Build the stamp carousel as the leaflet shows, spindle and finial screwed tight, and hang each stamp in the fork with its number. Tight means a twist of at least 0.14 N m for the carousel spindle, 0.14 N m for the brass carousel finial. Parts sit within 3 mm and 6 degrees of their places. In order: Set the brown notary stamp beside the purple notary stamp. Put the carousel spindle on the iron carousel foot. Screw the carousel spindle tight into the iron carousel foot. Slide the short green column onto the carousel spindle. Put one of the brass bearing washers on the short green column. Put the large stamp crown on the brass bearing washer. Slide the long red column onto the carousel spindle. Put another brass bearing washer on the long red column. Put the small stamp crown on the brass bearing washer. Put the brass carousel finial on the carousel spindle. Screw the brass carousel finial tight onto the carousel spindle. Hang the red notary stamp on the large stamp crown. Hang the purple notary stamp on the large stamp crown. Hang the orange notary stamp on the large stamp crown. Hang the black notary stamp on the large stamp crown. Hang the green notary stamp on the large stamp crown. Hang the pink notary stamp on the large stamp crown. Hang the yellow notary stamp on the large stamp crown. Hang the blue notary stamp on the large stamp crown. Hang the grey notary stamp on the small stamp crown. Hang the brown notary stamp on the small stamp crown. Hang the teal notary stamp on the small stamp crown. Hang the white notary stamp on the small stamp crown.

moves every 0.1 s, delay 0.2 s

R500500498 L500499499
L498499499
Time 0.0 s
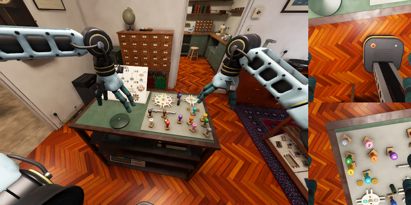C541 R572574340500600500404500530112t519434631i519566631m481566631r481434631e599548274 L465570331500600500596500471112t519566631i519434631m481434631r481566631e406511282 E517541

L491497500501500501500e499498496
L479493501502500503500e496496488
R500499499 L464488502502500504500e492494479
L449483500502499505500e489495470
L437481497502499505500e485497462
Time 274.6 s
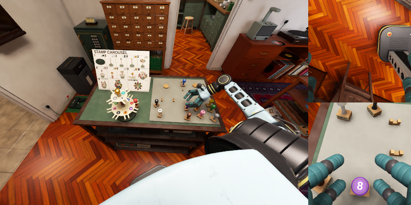C553 R559632354429570496495500600036t518474631i519526631m481526631r481474631e610589280 L377556238500600500590500544112t519566631i519434631m481434631r481566631e409514170 E474552

R501501499
Rt500506500i500495500m500495500r500505500
Rt500502500i500498500m500498500r500502500
Rt500505499i500493499m500492499r500508499
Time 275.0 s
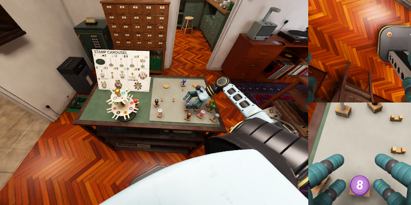C553 R559635354429571496495500600036t518474631i519526631m481526631r481474631e609590280 L377556238500600500590500544112t519566631i519434631m481434631r481566631e409514170 E474552

Rt500505500i500496500m500496500r500504500
Rm500496500r500504500
Ri500497501m500497501r500504501
Rt500503500i500497500m500496500
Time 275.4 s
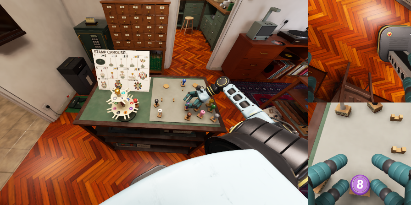C553 R559635354429571496495500600026t518479631i519521630m481521630r481479630e609590280 L377556238500600500590500544112t519566631i519434631m481434631r481566631e409514170 E474552

Rt500501500i500500501m500499500r500501500
Rt500503499i500496499m500495498r500505498
Rt500506498i500491497m500490496r500510496
Ri500490496m500489496r500511496
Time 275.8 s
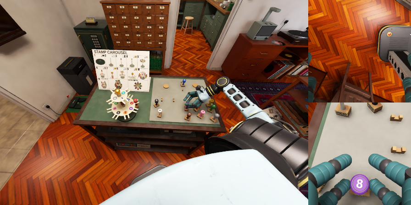C553 R559635354429571496495500600019t518483631i519518631m481519631r481481632e609590280 L377556238500600500590500544112t519566631i519434631m481434631r481566631e409514170 E474552

hold
Rt500502499
Ri500499500
hold
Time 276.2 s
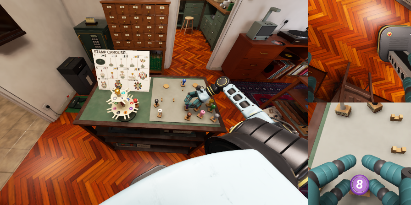C553 R559635354429571496495500600006t519489629i519510628m481518631r481482631e609590280 L377556238500600500590500544112t519566631i519434631m481434631r481566631e409514170 E474552

hold
R500490499
R498482497500498500500
R485479487500493500500
R470483476500486500500
R454489465500480500500
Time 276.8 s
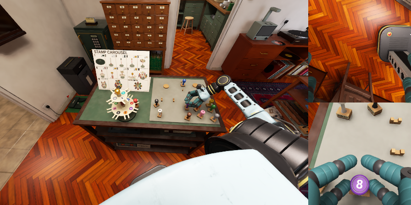C553 R558631353429571495494500600004t519489628i519509628m481518631r481482631e610589280 L377556238500600500590500544112t519566631i519434631m481434631r481566631e409514170 E474552

R445493458500477500500
R439495456500480500500
R436495456500485501500
R433494460500494501500
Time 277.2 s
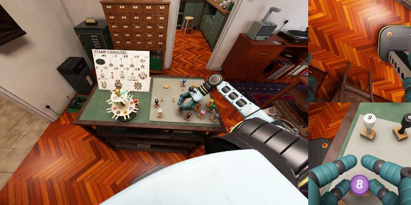C553 R543628341433571480472500596004t519489628i519509628m481518631r481482631e610589281 L377556238500600500590500544112t519566631i519434631m481434631r481566631e409514170 E474552

R431494465500502501500
R431494473500514501500
R434494482500523501500
R446494491501530502500
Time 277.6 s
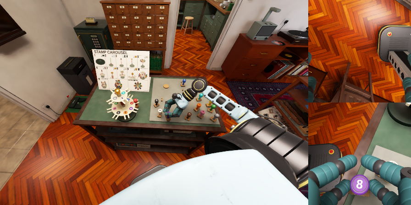C553 R520626329435572476466501594004t519489628i519509628m481518631r481482631e607591284 L377556238500600500590500544112t519566631i519434631m481434631r481566631e409514170 E474552

R458494499501533502500
R467495506501534502500
R468495512501532502500
R463496516501523502500
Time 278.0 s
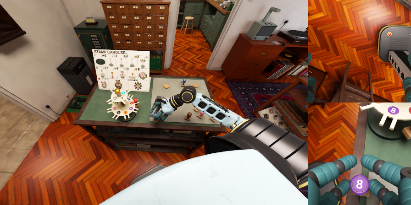C553 R504625326431572496494500600004t519489628i519509628m481518631r481482631e603597283 L377556238500600500590500544112t519566631i519434631m481434631r481566631e409514170 E474552

R458497518500514501500
R458498518500506501500
R462498515
R475498509
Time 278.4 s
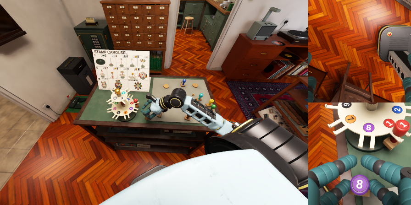C553 R490624332432571517524500597004t519489628i519509628m481518631r481482631e592605285 L377556238500600500590500544112t519566631i519434631m481434631r481566631e409514170 E474552

R488499504
hold
hold
hold
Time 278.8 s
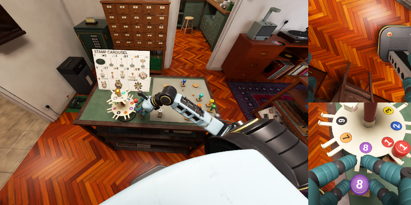C553 R482624335432571517525500597004t519489628i519509628m481518631r481482631e583608290 L377556238500600500590500544112t519566631i519434631m481434631r481566631e409514169 E474552

hold
hold
hold
R500499500
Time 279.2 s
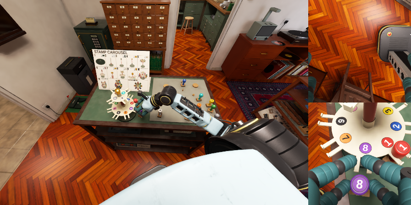C553 R481624336432571518525500597004t519489628i519509628m481518631r481482631e582609290 L377556238500600500590500544112t519566631i519434631m481434631r481566631e409514170 E474552

R496500503
R491501505501500500500
R486501507
R484500507
R483499507
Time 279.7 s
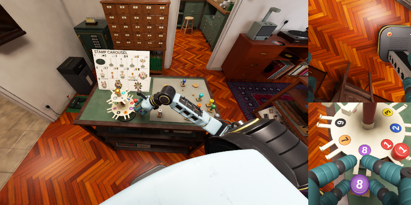C553 R480624337432571518525500597004t519489628i519509628m481518631r481482631e580609291 L377556238500600500590500544112t519566631i519434631m481434631r481566631e409514170 E474552

R485500506
R489503504
R494505502
R498505500t500495501i500505501m500495498r500505498
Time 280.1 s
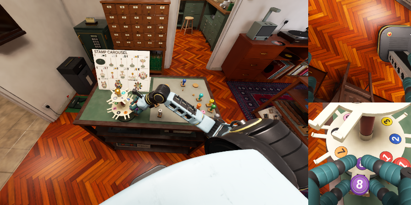C553 R474624339432571518525499597004t519489628i519509628m481518631r481482631e575610293 L377556238500600500590500544112t519566631i519434631m481434631r481566631e409514169 E474552

Rt500488502i500513503m500504500r500496500
Rt500483502i500519503m500510500r500490500
Rt500486502m500511501r500489501
hold
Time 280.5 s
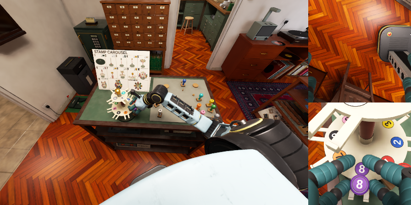C553 R472626340432571518525499597011t519485629i519513629m481519631r481481631e573610293 L377556238500600500590500544112t519566631i519434631m481434631r481566631e409514169 E474552

Rm500504500r500496500
Rm500501500
hold
hold
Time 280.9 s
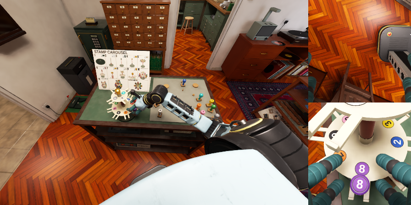C553 R472626340432571518525499597039t518472631i519527631m481529631r481471631e573610293 L377556238500600500590500544112t519566631i519434631m481434631r481566631e409514170 E474552

hold
hold
R502499500
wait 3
R510496497
R519492495
R526489493
R529488493t500501500
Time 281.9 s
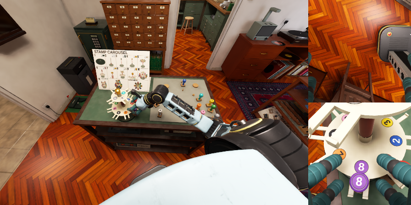C553 R474625339432571518525499597041t518471631i519528631m481529631r481471631e574610293 L377556238500600500590500544112t519566631i519434631m481434631r481566631e409514169 E474552

R536487492t500504499i500494499m500494499r500506499
R544486493500501500500t500502500i500498500m500497500r500503500
R557490498500505500500t500504499i500495499m500495499r500505499
R569495506499510500500t500500501i500501500m500500501r500500501
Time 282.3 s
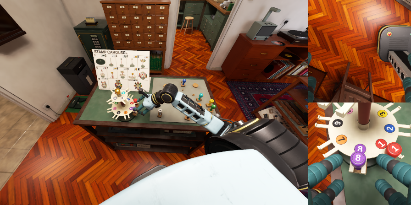C553 R484621337432571519525499597037t518473631i519527631m481527631r481473631e583608291 L377556238500600500590500544112t519566631i519434631m481434631r481566631e409514170 E474552

R577499511499513500500m500501500
R580501514500515500500
R581502515500515499500t500499500i500501501e530482448
R581503516500516499500
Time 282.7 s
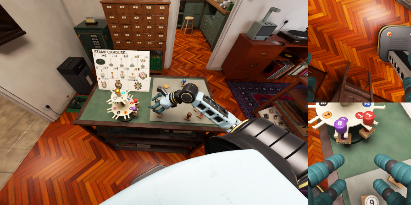C553 R507619339434570526536500593035t518474632i519526630m481526631r481474631e600601281 L377556238500600500590500544112t519566631i519434631m481434631r481566631e409514170 E474552

R582503516500516499500
R583503516500517499500
R583503516500517499500
R583503516500517499500
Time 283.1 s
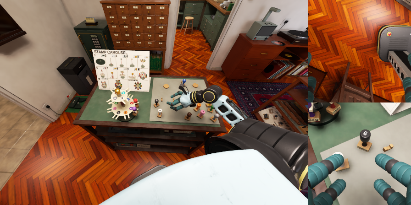C553 R534620345439570537552500585037t518473631i519527631m481526631r481474632e608596263 L377556238500600500590500544112t519566631i519434631m481434631r481566631e409514170 E474552

R582504516500516499500
R579504515500516499500
R564507512500513499500
R547511509500510499500
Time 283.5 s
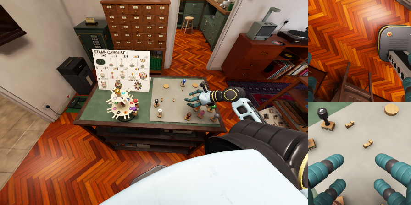C553 R562621351447570547567500574037t518473631i519527631m481527631r481474632e607595252 L377556238500600500590500544112t519566631i519434631m481434631r481566631e409514170 E474552

R527510505
R513506502
hold
hold
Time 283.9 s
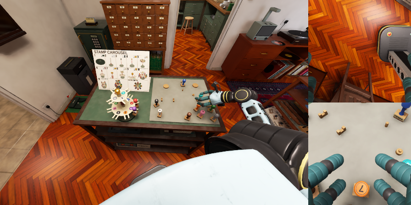C553 R577624354452571553574500567037t518473631i519526631m481527631r481474632e606595250 L377556238500600500590500544112t519566631i519434631m481434631r481566631e409514170 E474552

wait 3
R500500500
hold
hold
R499507500500501500500
R499514500500502501500
R499521500e497503496
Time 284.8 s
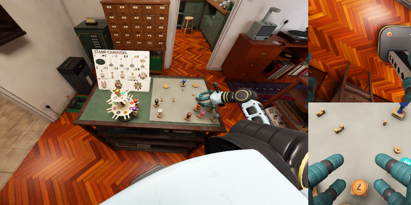C553 R578624354453571553575500567037t518473631i519526631m481527631r481474632e606595250 L377556238500600500590500544112t519566631i519434631m481434631r481566631e409514170 E474552

R499523499500502500500
R500521499
R500517499
hold
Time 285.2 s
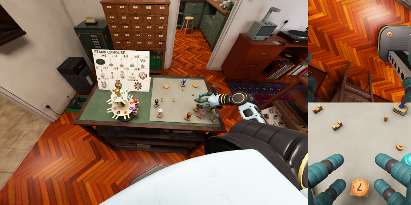C553 R577630355454570554576500565037t518473631i519526631m481527631r481474632e605596249 L377556238500600500590500544112t519566631i519434631m481434631r481566631e409514170 E474552

hold
hold
Rt500506500i500494500m500495501r500506500
Rm500490501
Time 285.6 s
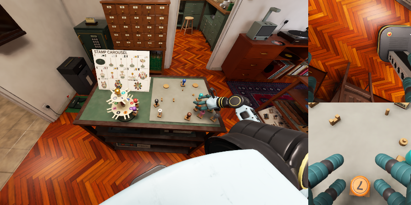C553 R577634354454571554576500565037t518473631i519526631m481527631r481474632e605597248 L377556238500600500590500544112t519566631i519434631m481434631r481566631e409514170 E474552

R501500500t500506500m500490500r500506500
Rt500506500i500494500m500494500r500506500
Rt500502499i500498499m500498499r500502499
Rt500504498i500494498m500494497r500507497
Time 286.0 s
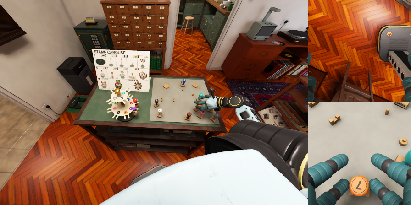C553 R577634354454571554576500565026t518479631i519521631m481519632r481479632e605597248 L377556238500600500590500544112t519566631i519434631m481434631r481566631e409514170 E474552

R500500499t500505498i500491497m500488496r500511496
Rt500506498i500490497m500488496r500512496
Rm500488496
R500500500
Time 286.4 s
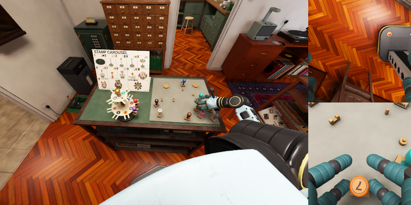C553 R577635354454571554576500565013t519485630i519514629m481518631r481481631e605597248 L377556238500600500590500544112t519566631i519434631m481434631r481566631e409514170 E474552

Ri500499499
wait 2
R500489499
R496479500
R480472506
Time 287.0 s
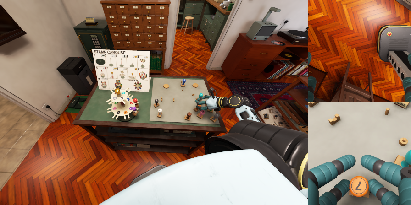C553 R577635354454571554576500565005t519488629i519509627m481517631r481481631e605597248 L377556238500600500590500544112t519566631i519434631m481434631r481566631e409514170 E474552

R460472512500501500500
R441472516500502501500
R430472517500503501500
R424473513500503501500
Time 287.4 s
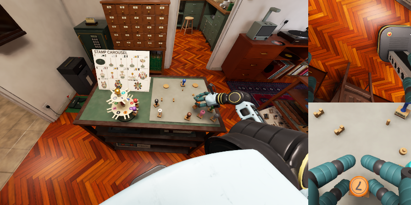C553 R571627356455571554577500564005t519488629i519509627m481517631r481481631e606596251 L377556238500600500590500544112t519566631i519434631m481434631r481566631e409514170 E474552

R421475507501503500500
R420477500501503500500
R419479493501503501500
R420481486501503501500
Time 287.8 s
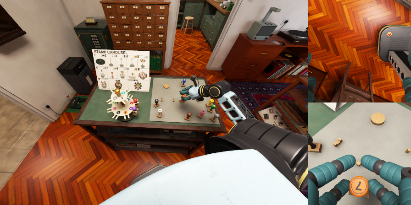C553 R547618361457571555579500562005t519488629i519509627m481517631r481481631e606598265 L377556238500600500590500544112t519566631i519434631m481434631r481566631e409514170 E474552

R421483479500503501500
R423486472500502501500
R424488465500502501500
R427491458500502501500
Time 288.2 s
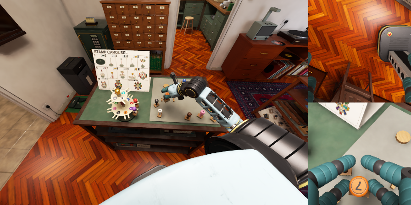C553 R519612358459571558581500558005t519488629i519509627m481517631r481481631e597602282 L377556238500600500590500544112t519566631i519434631m481434631r481566631e409514170 E474552

R431493451500502501500e438520515
R436496445500503501500e440517506
R442499440500503501500e442515498
R449504435500503501500e447513488
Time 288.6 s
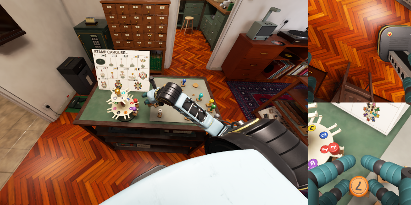C553 R494609345461571559583500555005t519488629i519509627m481517631r481481631e577610291 L377556238500600500590500544112t519566631i519434631m481434631r481566631e409514170 E474552

R456509434500502501500e455512482
R463521451500502500500e469508482
R470532474e483505486
R478536498e495502493
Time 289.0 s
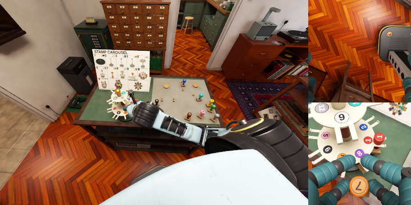C553 R476610324464571561586500552005t519488629i519509627m481517631r481481631e559615288 L377556238500600500590500544112t519566631i519434631m481434631r481566631e409514170 E474552

R486533511499500501500e502501498
R494522512
hold
R501503503
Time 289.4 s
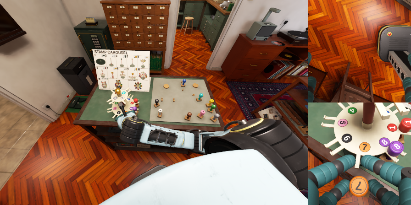C553 R467621319465571562587499550005t519488629i519509627m481517631r481481631e555616285 L377556238500600500590500544112t519566631i519434631m481434631r481566631e409514170 E474552

hold
hold
hold
hold
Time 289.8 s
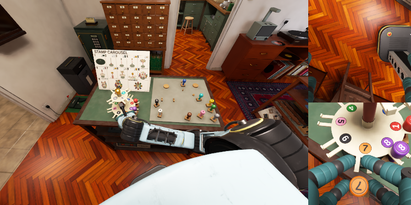C553 R466624321464571561587500550005t519488629i519509627m481517631r481481631e555616285 L377556238500600500590500544112t519566631i519434631m481434631r481566631e409514170 E474552

hold
R502499499
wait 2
R502499500
hold
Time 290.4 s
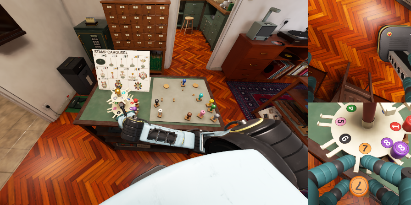C553 R466624321464571561586500550005t519488629i519509627m481517631r481481631e556616285 L377556238500600500590500544112t519566631i519434631m481434631r481566631e409514170 E474552

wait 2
R500500504
R498501509501500499500
R497501513
R496500514
R496500514
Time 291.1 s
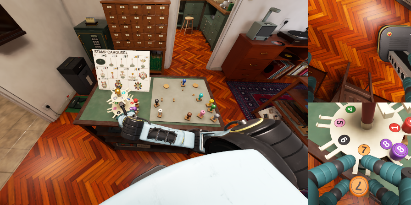C553 R466624322465571561587500550005t519488629i519509627m481517631r481481631e555616286 L377556238500600500590500544112t519566631i519434631m481434631r481566631e409514170 E474552

R496499514
R495499513
R495500512
R497500509
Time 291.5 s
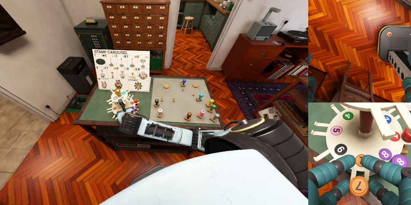C553 R464624327465571562587499550005t519488629i519509627m481517631r481481631e553616287 L377556238500600500590500544112t519566631i519434631m481434631r481566631e409514170 E474552

R500500505500499501500
R505500503500493501500e512498507
R509501503500487501500e524496510
R513500506500482500500e532493514
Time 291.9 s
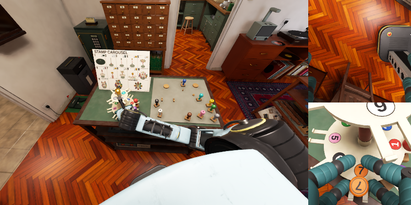C553 R462625331465571561586499550005t519488629i519509627m481517631r481481631e552615288 L377556238500600500590500544112t519566631i519434631m481434631r481566631e409514170 E474552

R514500508500479500500
R514500509500477500500
R514500510500476500500
R513499510500476500500
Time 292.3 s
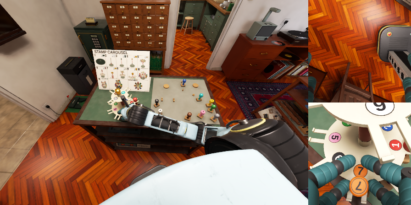C553 R465625332454571554576499565005t519488629i519509627m481517631r481481631e561613292 L377556238500600500590500544112t519566631i519434631m481434631r481566631e409514170 E474552

R512499511500476500500
R511499512500476501500
R511499513500476501500
R510499514499476500500
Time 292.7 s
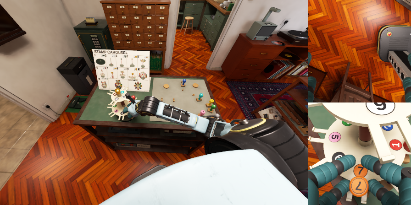C553 R469625335441571539555499584005t519488629i519509627m481517631r481481631e573608298 L377556238500600500590500544112t519566631i519434631m481434631r481566631e409514170 E474552

R509499515500476500500
R507499514500477500500
R506500512500480501500
R504501508
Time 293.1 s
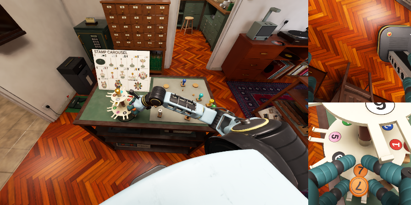C553 R471625339433571521529499596005t519488629i519509627m481517631r481481631e579601304 L377556238500600500590500544112t519566631i519434631m481434631r481566631e409514169 E474552

R503504503t500499500m500489496e502495504
R502504499500500500500t500496501i500505502m500494498r500506498
Rt500489502i500513503m500504500r500497500
Rt500485502i500518503m500511500r500491500
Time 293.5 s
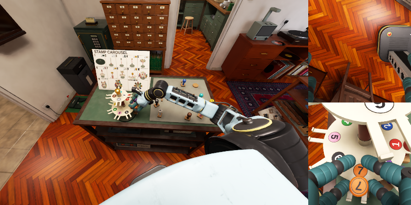C553 R473626342430570509512499599005t519488629i519509627m481517631r481481631e581598307 L377556238500600500590500544112t519566631i519434631m481434631r481566631e409514169 E474552

Rt500487501i500516502m500512500r500490500
Rt500492501
Rm500505500r500496500
Rm500501500
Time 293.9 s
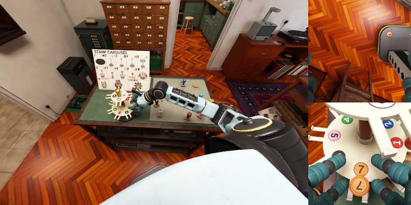C553 R473626342430571510513499599033t519474631i519524630m481525631r481475631e581597307 L377556238500600500590500544112t519566631i519434631m481434631r481566631e409514169 E474552

hold
hold
R509494499
R517487498
R526482499500502500500t500504499i500495499m500494499r500506499
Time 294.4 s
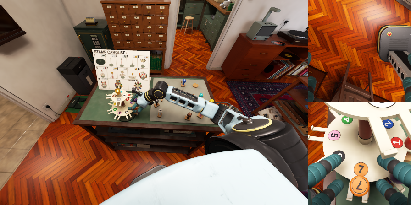C553 R473626342430571510513499599042t518471631i519529631m481529631r481471631e581597307 L377556238500600500590500544112t519566631i519434631m481434631r481566631e409514169 E474552

R530481502500506500500t500503499i500498500m500497500r500503500
R528486513499516500500t500504499i500495499m500495499r500505499
R525494523499526500500t500500501i500501501m500501501r500499501
R524499530500533500500t500503500i500496500m500496500r500504500
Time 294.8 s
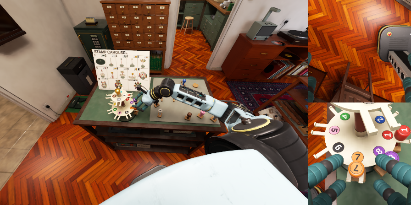C553 R481621342430571513517499598036t519474631i519526630m481526631r481474631e588594306 L377556238500600500590500544112t519566631i519434631m481434631r481566631e409514169 E474552

R525502531500535500500t500499501i500501501m500501501r500499501
R529502528500536500500m500501500
R533502526500537500500
R537502523501537500500
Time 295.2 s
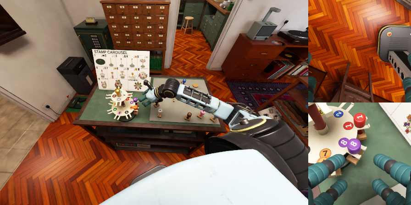C553 R490620353439571536552500586034t518475631i519525631m481524631r481476631e592594303 L377556238500600500590500544112t519566631i519434631m481434631r481566631e409514169 E474552

R539503520501536500500
R535506515501530500500
R528510510501524500500e500507491
R517509505e499504495
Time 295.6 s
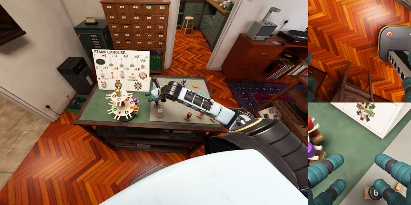C553 R502621361459571558582501557036t518473631i519526631m481526631r481474631e593597298 L377556238500600500590500544112t519566631i519434631m481434631r481566631e409514169 E474552

R509506502500507499500
hold
hold
hold
